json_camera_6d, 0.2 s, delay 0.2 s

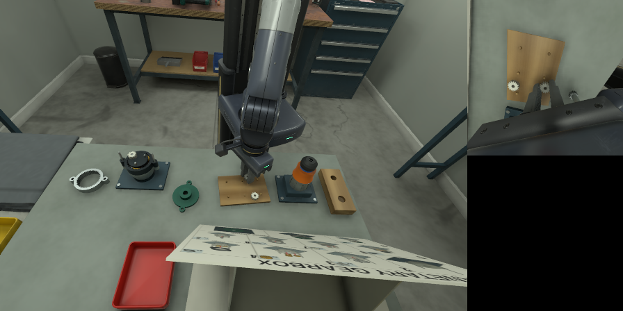R 41 60 614, -7 66 75, -58 -64 51, 19. Base. Camera 522, 7 -66 -75
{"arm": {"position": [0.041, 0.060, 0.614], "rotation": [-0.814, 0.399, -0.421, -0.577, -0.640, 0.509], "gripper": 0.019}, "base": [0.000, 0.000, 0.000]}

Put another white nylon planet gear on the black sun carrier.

{"arm": {"position": [0.014, 0.008, 0.560], "rotation": [-0.828, 0.382, -0.409, -0.556, -0.649, 0.520], "gripper": 0.013}, "base": [0.000, 0.000, 0.000]}
